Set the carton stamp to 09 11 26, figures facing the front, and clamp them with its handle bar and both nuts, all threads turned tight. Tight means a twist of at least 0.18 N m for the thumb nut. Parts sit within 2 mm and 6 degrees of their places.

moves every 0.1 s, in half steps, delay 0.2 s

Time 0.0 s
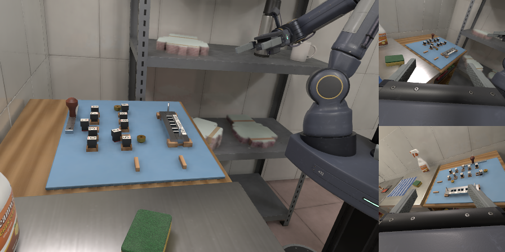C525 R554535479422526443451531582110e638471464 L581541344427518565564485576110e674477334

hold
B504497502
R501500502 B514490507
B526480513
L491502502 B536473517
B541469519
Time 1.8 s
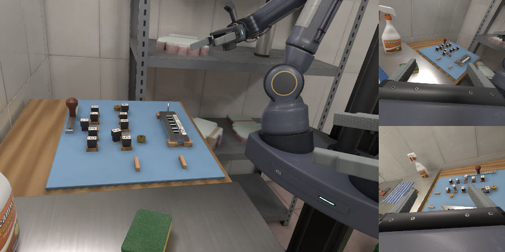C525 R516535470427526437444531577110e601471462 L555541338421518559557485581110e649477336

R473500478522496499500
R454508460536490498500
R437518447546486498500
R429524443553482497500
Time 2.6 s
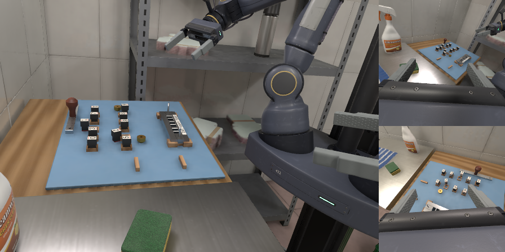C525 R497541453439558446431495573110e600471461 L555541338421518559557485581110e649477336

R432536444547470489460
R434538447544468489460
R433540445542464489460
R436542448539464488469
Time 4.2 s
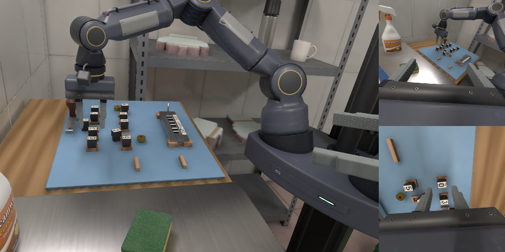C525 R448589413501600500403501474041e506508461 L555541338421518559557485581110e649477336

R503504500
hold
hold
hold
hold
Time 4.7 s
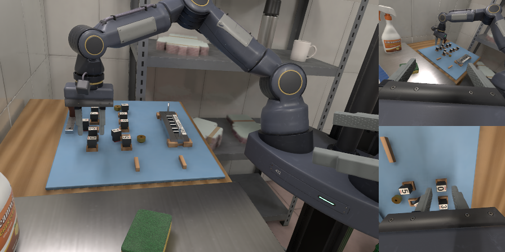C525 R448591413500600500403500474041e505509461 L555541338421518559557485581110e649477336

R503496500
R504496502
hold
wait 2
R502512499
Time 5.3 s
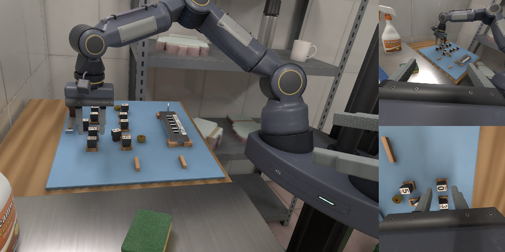C525 R448591413500600500403500474041e506509461 L555541338421518559557485581110e649477336

R503526498
R504530499
R503524500
R501516502
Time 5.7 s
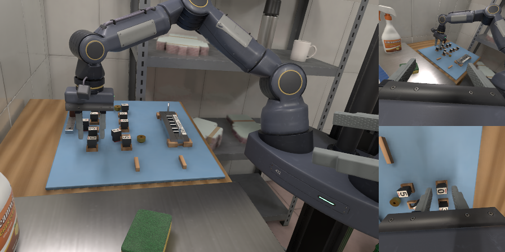C525 R448595412500600500403500474041e505510460 L555541338421518559557485581110e649477336

R501508502501500502478
hold
R503498500500500500500
hold
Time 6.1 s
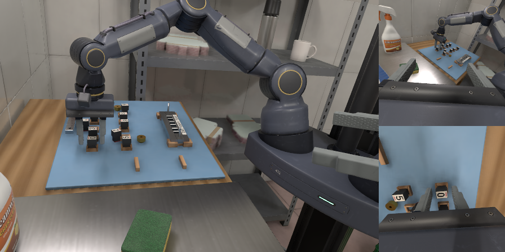C525 R448598413500600500403500474041e504511460 L555541338421518559557485581110e649477336

hold
hold
hold
hold
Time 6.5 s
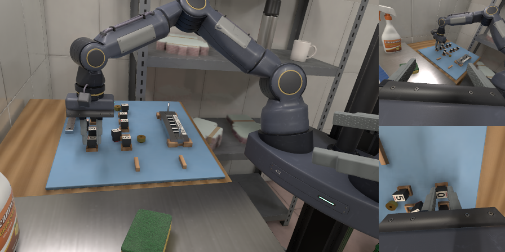C525 R448598413500600500403500474023e504511460 L555541338421518559557485581110e649477336

R503496500500500500495
R503484500
R503468500
R501458502
R503456500500498500500e508490504
R511464504500486500500
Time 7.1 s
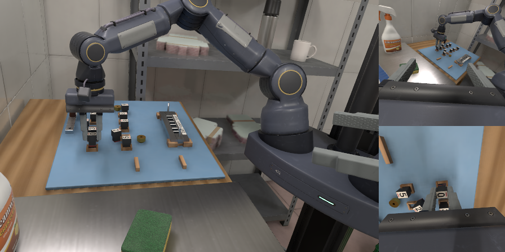C525 R448594413500600500403500474023e505510460 L555541338421518559557485581110e649477336

R520476510500470500500
R537484519500442500500
R552490528500418500500
R561494534500406500500e529478551
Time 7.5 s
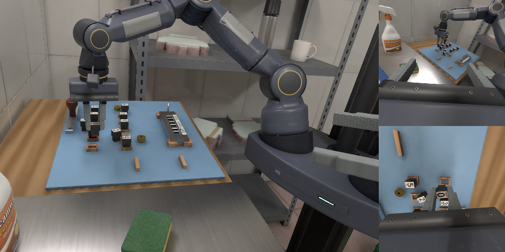C525 R451587414500600500409500458023e507506462 L555541338421518559557485581110e649477336

R563496533499402498500e529482551
R561496531499402498500e531482547
R563496533502400499500e533480543
R563498533502402499500e535482539
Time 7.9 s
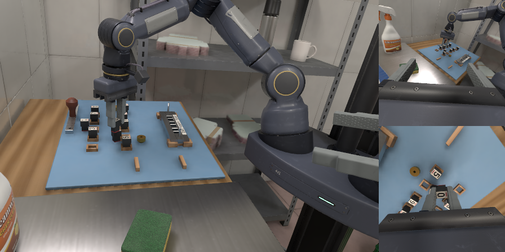C525 R464586421500600500459500409023e514501473 L555541338421518559557485581110e649477336

R560500532500404500500e536482538
R560500532500404500500e538482537
R563500533500402500500e538482534
R563502533500400497500e541484531
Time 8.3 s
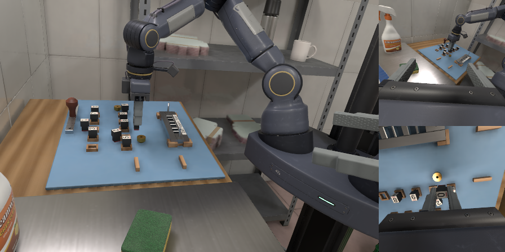C525 R478586429499600500540500408023e524495484 L555541338421518559557485581110e649477336

R563502533502402499500e543484530
R561502531500402500500e545484529
R560502532500404500500e545484526
R559506531500406500500e544488524
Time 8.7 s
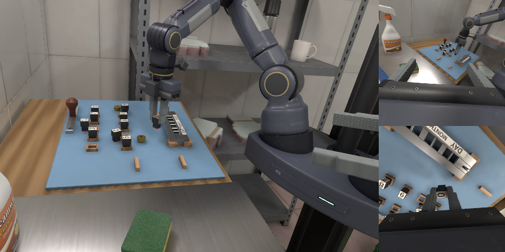C525 R492587436500600500591501459023e534491491 L555541338421518559557485581110e649477336

R552506528500416500500e538492524
R537506519499440498500e526498518
R524506512502462499500e511502512
R512504506502482499500
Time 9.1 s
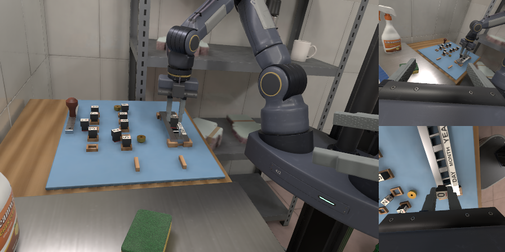C525 R502588441499600500599501514023e541489495 L555541338421518559557485581110e649477336

hold
hold
hold
R503508500
R503516500
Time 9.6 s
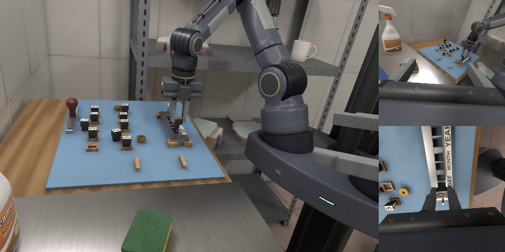C525 R504589442500600500597500526023e543490496 L555541338421518559557485581110e649477336

R500518500
R500516500498500501500
R503518500
R503518500
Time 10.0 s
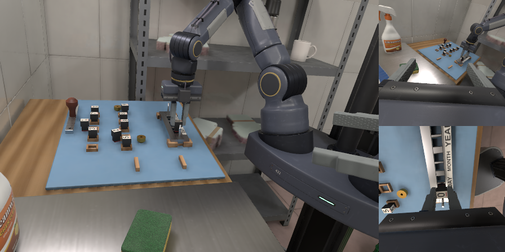C525 R504592442501600500597499526023e540491497 L555541338421518559557485581110e649477336

R501514502
R501510502
hold
R503500500
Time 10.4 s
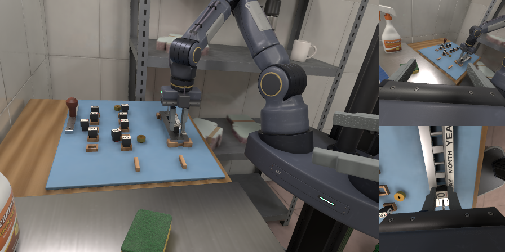C525 R503596442500600500597500526023e538494497 L555541338421518559557485581110e649477336

hold
hold
R503498500500500500513
hold
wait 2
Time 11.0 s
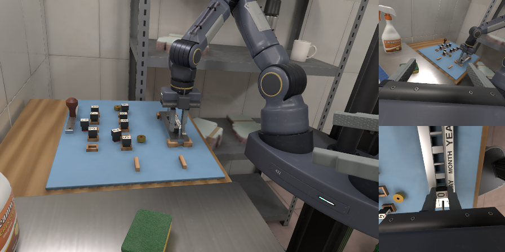C525 R504597442500600500597500526023e537494497 L555541338421518559557485581110e649477336

hold
hold
R501496502
R501480502
R496464505
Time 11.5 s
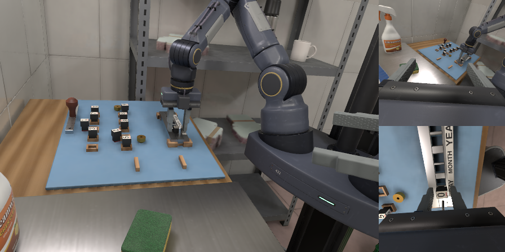C525 R504597442500600500597500526036e537494497 L555541338421518559557485581110e649477336

R471464525500498500500
R442470546500494500500e509512521
R425482560500492500500e493530530
R417492566500492500506e482536529
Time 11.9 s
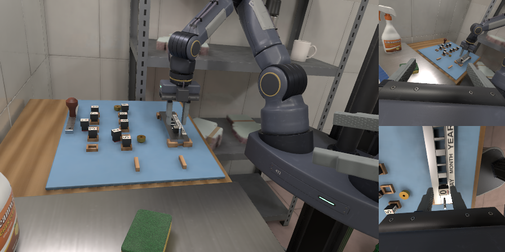C525 R501591444500600500596500527036e541491497 L555541338421518559557485581110e649477336

R414496568500492500500e475542527
R414500568501492502500e473546523
R415502567501492502500e469546519
R417502566501492502500e465548514
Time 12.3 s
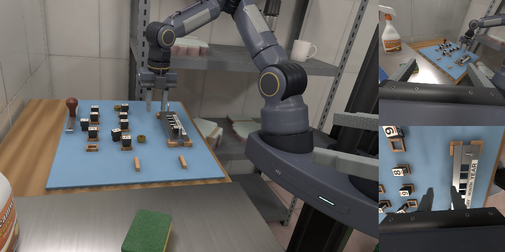C525 R482588458501600499595500532036e538499504 L555541338421518559557485581110e649477336

R422504562501494502500e464546509
R428506555501494502500e465544504
R449506539
R471508525501498502500
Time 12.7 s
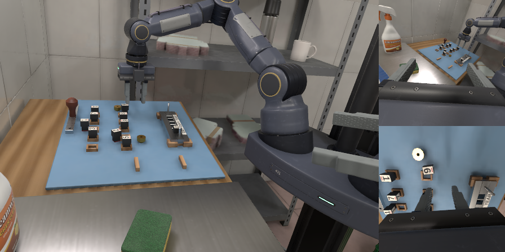C525 R464589472501600500593500538042e531510507 L555541338421518559557485581110e649477336

R488502511
hold
R502498499
hold
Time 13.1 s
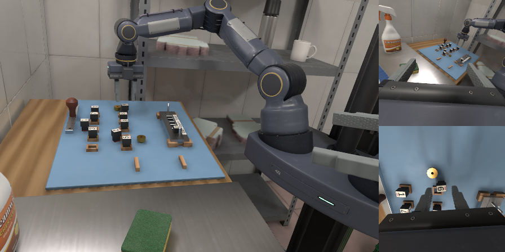C525 R456591479500600500592500540042e527515507 L555541338421518559557485581110e649477336

hold
hold
R503512500
R503524500
R502528499
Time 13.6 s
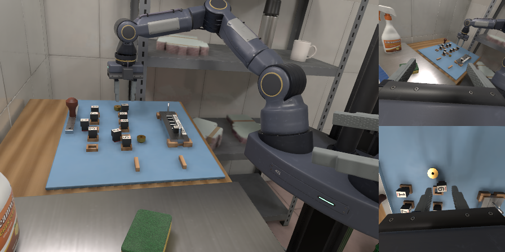C525 R456591478500600500592500540042e527515507 L555541338421518559557485581110e649477336

R502522499498498501500
R503514500
R503508500
hold
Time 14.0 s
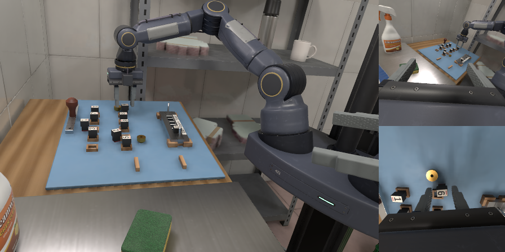C525 R456597478500600500592500540042e526517508 L555541338421518559557485581110e649477336

R502500499
R503498500500500500478
R503498500
hold
hold
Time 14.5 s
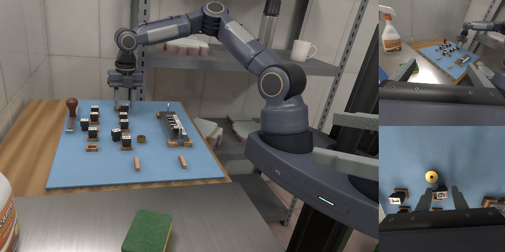C525 R456598478500600500591500540042e525518508 L555541338421518559557485581110e649477336

hold
hold
R503496500
R503482500500500500495
R502466499
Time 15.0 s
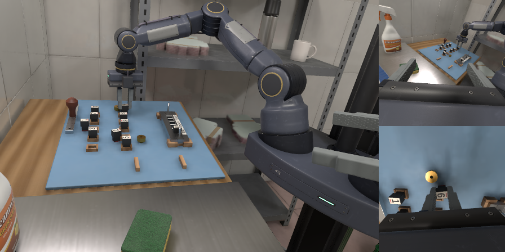C525 R456598478500600500591500540023e525518508 L555541338421518559557485581110e649477336

R502456499e508484497
R504456499e509484498
R514466495500502500500e510482497
R525476486e516478498
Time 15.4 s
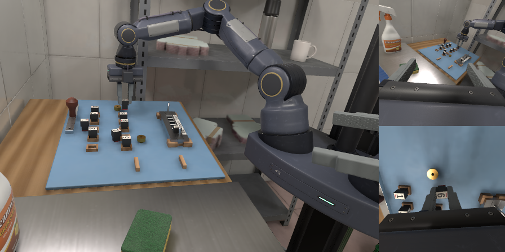C525 R456592478500600500591500540023e526515507 L555541338421518559557485581110e649477336

R547482469500504500500e526468498
R568488454500506500500e536458498
R578494448500508500500e538454494
R583496447500508500500e536456491
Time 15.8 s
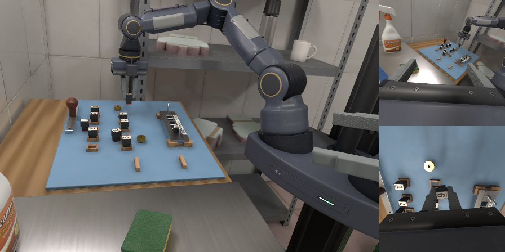C525 R461587475500600500592500539023e531510507 L555541338421518559557485581110e649477336

R583498447500508500500
R580500447499506498500
R580502447499506498500
R580504447500508500500e526464478
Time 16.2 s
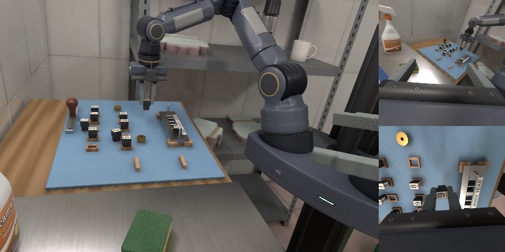C525 R478586463499600500594501533023e539499505 L555541338421518559557485581110e649477336

R576506452500508500500
R566508458499506498500
R549508468
R527508482
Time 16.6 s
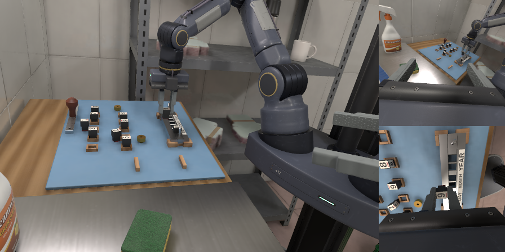C525 R495588452499600501596500528023e545491499 L555541338421518559557485581110e649477336

R512504493
R504500499498502501500
hold
R503498500500500500500
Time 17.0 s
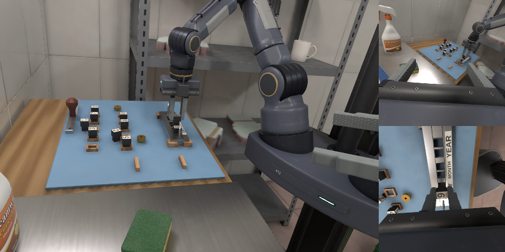C525 R502589447500600500596500527023e545489497 L555541338421518559557485581110e649477336

hold
R501500502
R501508502
R501516502500498500500
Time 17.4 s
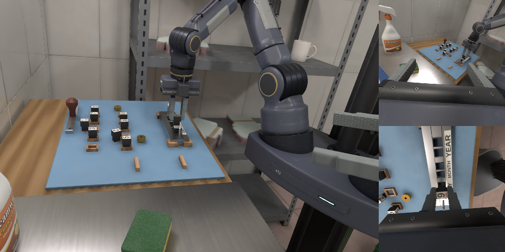C525 R502589447500600500597500526023e546489497 L555541338421518559557485581110e649477336

R503518500
R503518500
R503518500
R501518502
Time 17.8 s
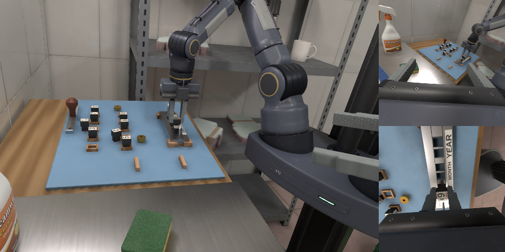C525 R502592447500600500596500527023e544490498 L555541338421518559557485581110e649477336

R501514502
R501510502
hold
R503500500501500502500
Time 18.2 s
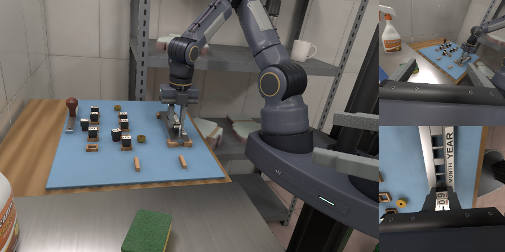C525 R502596447500600500596500527023e541493499 L555541338421518559557485581110e649477336

hold
hold
hold
hold
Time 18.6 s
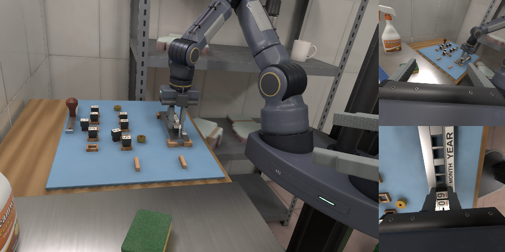C525 R502597447500600500596500527023e540493498 L555541338421518559557485581110e649477336

R500500500500500500513
hold
hold
R503498500
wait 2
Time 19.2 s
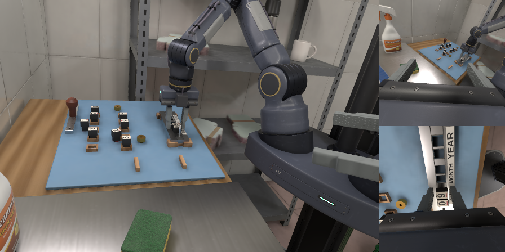C525 R502597447500600500596500527036e540493498 L555541338421518559557485581110e649477336

R501490502
R501472502e520488500
R484458499
R452454496
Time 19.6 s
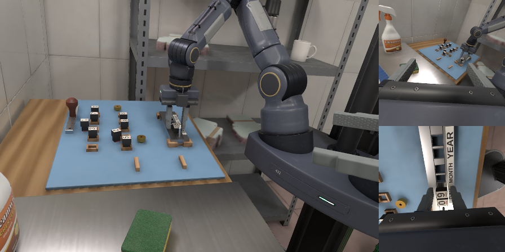C525 R502596447500600500596500527036e541492498 L555541338421518559557485581110e649477336

R423462491
R404478490
R400492491500498500506
R396498489e424560493
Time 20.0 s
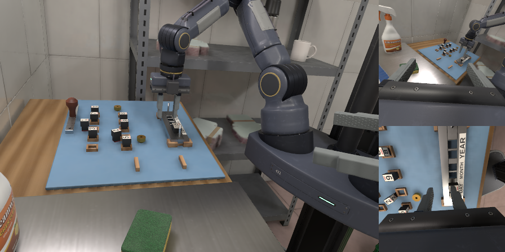C525 R490587446500600500596500527036e535496498 L555541338421518559557485581110e649477336

R396502489e426562486
R393504488500498503500
R397506490
R397506490
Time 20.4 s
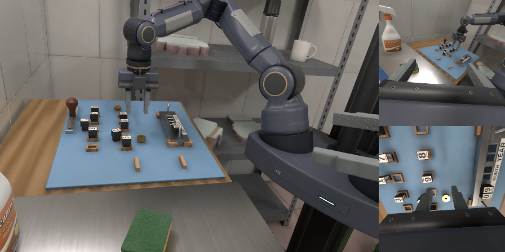C525 R469587444501600500596500528042e523506496 L555541338421518559557485581110e649477336

R402508490
R409510489501498502500
R424510493e455552451
R451510495
